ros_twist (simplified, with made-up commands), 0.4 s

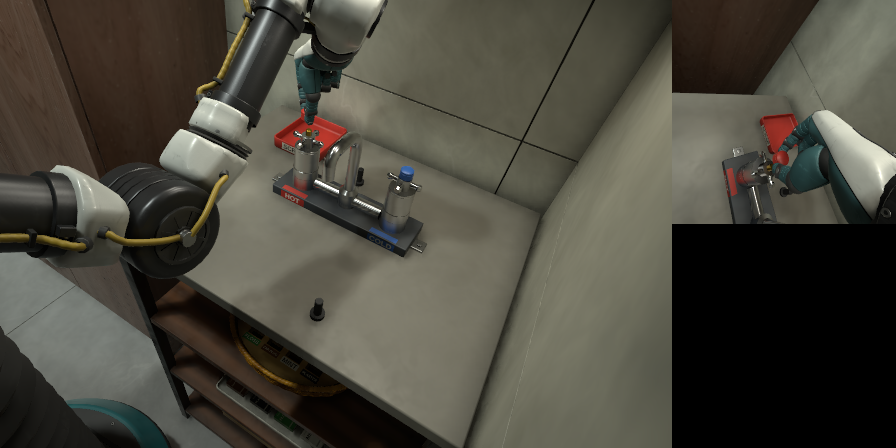R 604 -278 163, 0 0 -100, 77 64 0, 4, tips 15 34 124, 16 63 125, 7 45 63, -10 43 56, -22 41 51. Base. Camera 73 -540 500, 68 23 -70, 43 -90 11

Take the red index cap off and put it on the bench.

twist: {linear: {x: -0.043, y: 0.141, z: -0.046}, angular: {x: 0.00, y: 0.00, z: 0.00}}
gripper: {position: 0.000}
thumb: {thumb_x: -0.004, thumb_y: -0.028, thumb_z: 0.019}
index: {index_x: -0.008, index_y: 0.026, index_z: 0.022}
middle: {middle_x: 0.000, middle_y: 0.000, middle_z: 0.000}
ring: {ring_x: 0.000, ring_y: 0.000, ring_z: 0.000}
little: {little_x: 0.000, little_y: 0.000, little_z: 0.000}
cmd_vel: {linear: {x: 0.000, y: 0.000}, angular: {z: 0.000}}
